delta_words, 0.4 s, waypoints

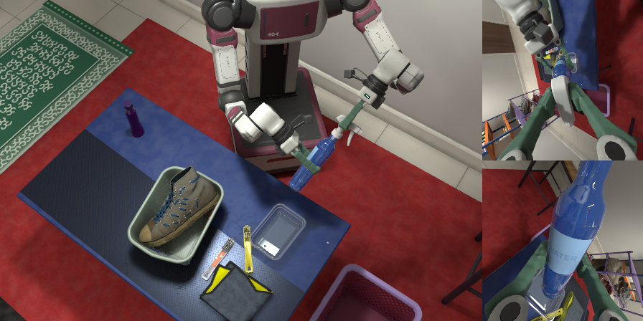R 191 1329 740, 70 53 -48, -10 -58 -81, 40. L 277 1217 814, -55 71 -45, 33 68 66, 19. Camera 1570, -2 87 50, 100 2 0

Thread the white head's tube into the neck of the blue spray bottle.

R right 0 close 8 L left 2 down 2 near 1 close 19
